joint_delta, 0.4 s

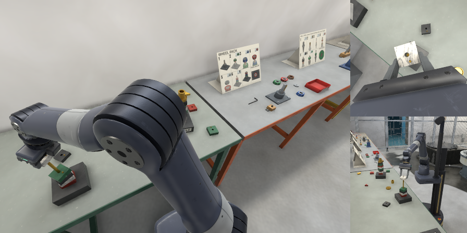R joints -53 33 72 9 47 -16, 393 493 242, 19 44 -88, 91 -42 -2, 54. Torso joints 537. Base. Camera 20 134 705, 69 -18 -70, -25 -97 0

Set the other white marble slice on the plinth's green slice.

R502513518511472489490 B500500500
